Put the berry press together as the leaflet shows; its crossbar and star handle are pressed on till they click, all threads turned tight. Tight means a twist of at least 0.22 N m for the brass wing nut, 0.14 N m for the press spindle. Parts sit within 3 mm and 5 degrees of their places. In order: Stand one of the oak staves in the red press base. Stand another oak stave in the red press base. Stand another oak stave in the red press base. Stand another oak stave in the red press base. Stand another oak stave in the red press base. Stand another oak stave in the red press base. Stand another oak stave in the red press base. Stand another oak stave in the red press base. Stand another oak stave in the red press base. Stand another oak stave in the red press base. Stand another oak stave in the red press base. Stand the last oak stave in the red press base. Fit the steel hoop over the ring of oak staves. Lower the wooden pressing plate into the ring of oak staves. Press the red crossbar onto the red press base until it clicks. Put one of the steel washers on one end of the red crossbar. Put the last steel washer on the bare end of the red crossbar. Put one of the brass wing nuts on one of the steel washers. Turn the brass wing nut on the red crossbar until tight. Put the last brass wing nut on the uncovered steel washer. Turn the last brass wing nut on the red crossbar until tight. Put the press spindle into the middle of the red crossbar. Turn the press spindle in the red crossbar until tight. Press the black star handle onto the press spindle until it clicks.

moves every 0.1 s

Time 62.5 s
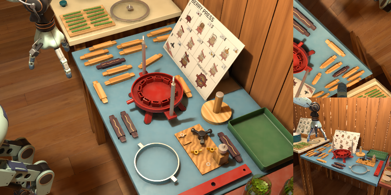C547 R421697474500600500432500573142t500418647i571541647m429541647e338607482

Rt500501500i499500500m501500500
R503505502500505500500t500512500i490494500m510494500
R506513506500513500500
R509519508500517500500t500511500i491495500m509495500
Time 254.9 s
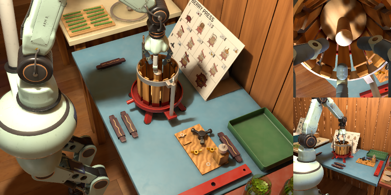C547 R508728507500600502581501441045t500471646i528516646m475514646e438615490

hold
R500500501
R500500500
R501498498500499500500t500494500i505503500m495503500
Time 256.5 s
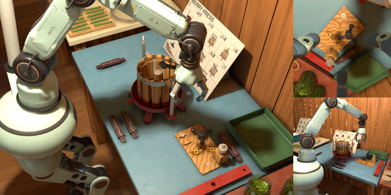C547 R535721454499600502572499569071t500457647i538521647m462522646e455624474

R521531458499468499500
R521531458499468499500
R522531458499467499500
R522531458499468498500
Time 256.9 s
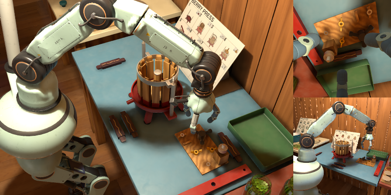C547 R544734435499600501530499595071t500457647i538521647m462522646e468636464

R522532457499467498500
R522532458499467499500
R522532458498467499500
R521531460499469499500
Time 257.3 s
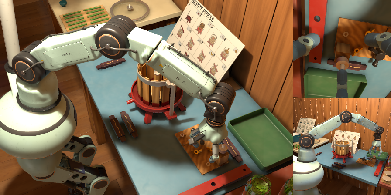C547 R553748417499600501481499598071t500457647i538521647m462522646e478653452

R518530464499473499500
R516528471499477499500
R509517483499487499500
R503506496499496499500
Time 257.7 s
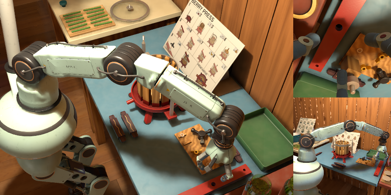C547 R558757406499600500456499590071t500457647i538521647m462522646e483671444

hold
hold
hold
hold
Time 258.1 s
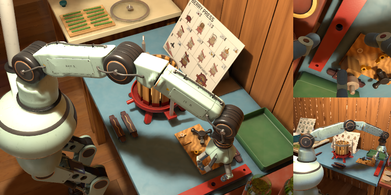C547 R558757407500600500455500590071t500457647i538521647m462522646e483670444

R500513500
R500525500
R500531500
R500529499
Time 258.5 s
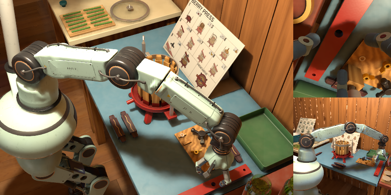C547 R558767407500600500455500590071t500457647i538521647m462522646e484675443

R499527500
R499523500
R499521500
R499518499
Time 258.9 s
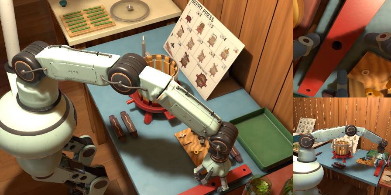C547 R558777407500600500455500590071t500457647i538521647m462522646e486681443

R500515499
R500512500
R500508500500501500500
R500502500
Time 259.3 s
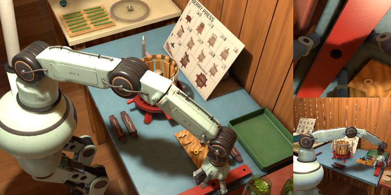C547 R558782406500600500456500590071t500457647i538522647m462522646e486684442

hold
hold
Rt500505500i496498500m504498500
hold
Rt500505500i496498500m504498500
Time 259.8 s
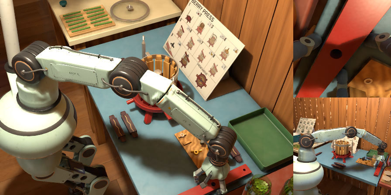C547 R558782406500600500456500590066t500460647i535520647m464521646e486684442

Rt500506500i496497500m504498500
Rt500506500i496497500m504498500
Rt500506500i495497500m504498500
Rt500500499i495498500m504497500
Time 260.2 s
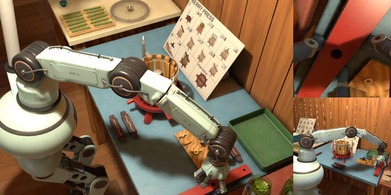C547 R558782406500600500456500590056t500464647i531518647m469519646e486684442

Ri499500500m504497500
Ri501500500m504497500
Rm504497500
Rm504497500
Rt500500501m504497500
Rm504497500
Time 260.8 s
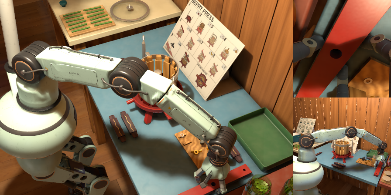C547 R558782407500600500456500590054t500462647i531518647m474517647e486684442

Rm505496500
hold
Rt500500499m505495499
Rm506495499
Rm506495499
Rm506495499
Rm506494499
R499501499500500500500m507494499
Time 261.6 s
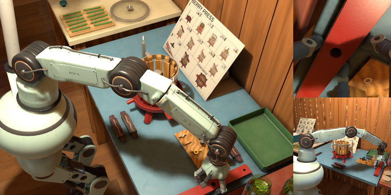C547 R558781407500600500456500590052t500462647i531518647m477515648e486684442

hold
Rm507494498
Rm508493498
hold
Rm508493498
Rm508493498
Rm508493498
Rm509492498
hold
Rm509492497
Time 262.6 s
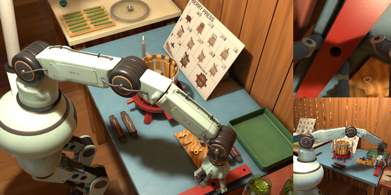C547 R558781407501600500456500590049t500461647i531518647m481514650e486683442

Rm510491497
Rm510491497
Rm510491497
Rm511491497
Rm511490497
hold
Rm512489496
Rm513489496
hold
Rt500501500i499500500
Rt500515496i482490493m526481483
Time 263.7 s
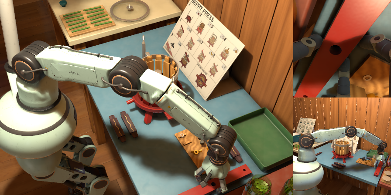C547 R558781407501600501456500590048t500461647i531518647m484513652e486683442

Rt500529489i466480481m540473465
Rt500539482i458476470m545468450
Rt500538482i471479478m533468459
R499501498t500540481i478479483m527467466
